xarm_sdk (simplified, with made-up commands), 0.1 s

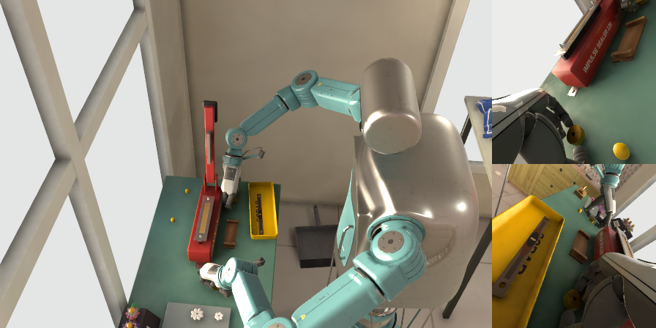R 478 -232 797, 0 0 -100, 17 99 0, 20, tips 17 23 106, 17 71 108, 6 44 74. L 485 104 799, 0 0 -100, -87 50 0, 19, tips 17 -23 106, 17 -71 107, 6 -43 74. Base. Camera 309 914 2119, 8 -71 -70, -99 -11 0
right.set_servo_cartesian([478.5, -232.0, 797.4, 180.0, -0.1, 170.2])
right.set_gripper_position(174)
right.move_thumb(16.6, 22.8, 106.4)
right.move_index(16.7, 71.0, 107.7)
right.move_middle(6.2, 43.7, 74.2)
left.set_servo_cartesian([485.4, 104.1, 798.7, -179.7, -0.1, -119.8])
left.set_gripper_position(172)
left.move_thumb(16.8, -22.8, 106.2)
left.move_index(16.8, -71.1, 107.3)
left.move_middle(6.2, -43.3, 74.5)
base.move(0.0, 0.0, 0.0)

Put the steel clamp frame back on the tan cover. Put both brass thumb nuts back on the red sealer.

right.set_servo_cartesian([478.4, -232.1, 797.4, 180.0, 0.0, 170.1])
right.set_gripper_position(126)
right.move_thumb(17.5, 26.7, 106.3)
right.move_index(17.7, 66.2, 107.7)
right.move_middle(6.2, 43.6, 73.7)
left.set_servo_cartesian([485.4, 104.2, 798.8, -179.7, -0.1, -119.8])
left.set_gripper_position(115)
left.move_thumb(16.8, -27.2, 106.2)
left.move_index(16.7, -66.9, 107.3)
left.move_middle(6.2, -43.6, 74.8)
